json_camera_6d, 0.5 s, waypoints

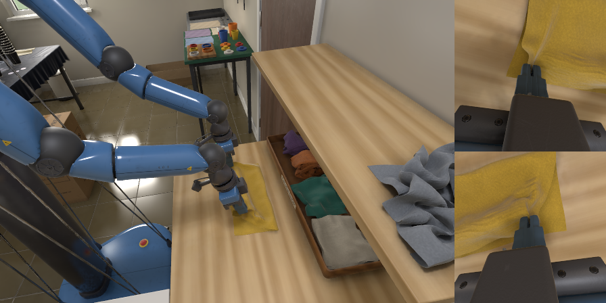R 44 172 744, 38 70 61, 4 65 -76, 2. L 6 43 906, 18 73 65, 22 62 -75, 2. Base. Camera 668, -8 -76 -65
{"right": {"position": [0.044, 0.172, 0.744], "rotation": [0.925, -0.315, -0.213, 0.044, 0.646, -0.762], "gripper": 0.002}, "left": {"position": [0.006, 0.043, 0.906], "rotation": [0.959, -0.281, 0.048, 0.219, 0.619, -0.754], "gripper": 0.002}, "base": [0.000, 0.000, 0.000]}

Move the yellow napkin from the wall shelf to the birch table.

{"right": {"position": [0.034, 0.194, 0.758], "rotation": [0.921, -0.343, -0.182, 0.088, 0.641, -0.762], "gripper": 0.000}, "left": {"position": [-0.006, 0.066, 0.919], "rotation": [0.967, -0.254, 0.034, 0.191, 0.625, -0.757], "gripper": 0.000}, "base": [0.000, 0.000, 0.000]}
